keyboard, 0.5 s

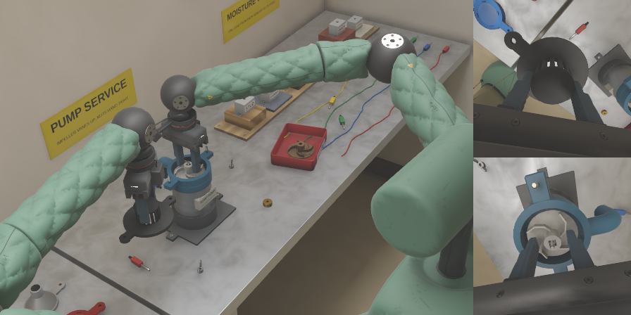R -187 1018 1328, 0 100 0, -80 0 60, 42. L -252 943 1081, 0 100 0, 11 0 99, 55. Camera 1199, -4 60 80, 100 6 0

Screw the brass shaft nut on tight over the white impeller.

R> d39 r49 w7 q2 L> x10
